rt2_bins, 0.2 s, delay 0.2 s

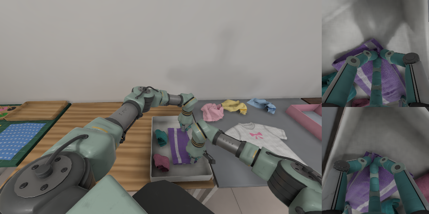R 456 116 812, 0 0 -100, -68 73 0, 3, tips 0 -18 146, 7 0 147, -2 -2 146. L 607 254 812, 0 0 -100, 68 -74 0, 4, tips 0 19 145, 5 0 146, -5 1 146. Base. Head 37 39. Camera 95 54 1441, 61 47 -63, 61 -80 0

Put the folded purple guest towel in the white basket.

0 128 128 129 128 128 128 213 128 119 131 145 138 134 110 138 133 128 128 129 128 128 128 208 128 137 131 145 117 133 110 118 133 128 128 128 128 128
